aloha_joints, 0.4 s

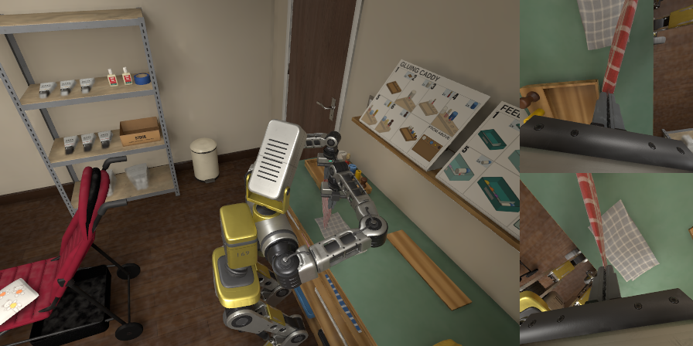R joints 104 -1 -84 88 102 -91 19, 360 107 184, 3 9 -100, 95 -32 0, 2. L joints 93 61 -73 101 96 -109 -67, 428 307 183, -1 -1 -100, -95 32 0, 2. Torso joints 307. Base. Camera -181 -761 1093, 20 77 -60, 97 -24 0
[1.624, 1.057, -1.271, 1.756, 1.675, -1.905, -1.175, 0.02, 1.816, -0.014, -1.460, 1.543, 1.785, -1.591, 0.337, 0.02, 0.307, 0.000, 0.000, 0.000]

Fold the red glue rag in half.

[1.624, 1.067, -1.270, 1.766, 1.663, -1.905, -1.182, 0.02, 1.816, -0.019, -1.459, 1.539, 1.782, -1.589, 0.340, 0.00, 0.307, 0.000, 0.000, 0.000]
